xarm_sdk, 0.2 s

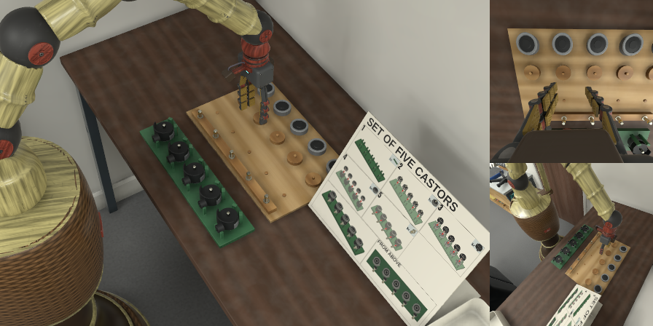R 647 240 85, -1 -1 -100, 35 -94 1, 61. Base. Camera 314 -1071 1491, 14 62 -77, 97 -23 -1
arm.set_servo_cartesian([646.5, 240.2, 84.6, 179.5, 0.6, 20.7])
arm.set_gripper_position(396)
base.move(0.0, 0.0, 0.0)

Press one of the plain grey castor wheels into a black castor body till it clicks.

arm.set_servo_cartesian([672.4, 293.1, 82.8, 179.9, 0.4, 19.7])
base.move(0.2, 0.0, 0.0)
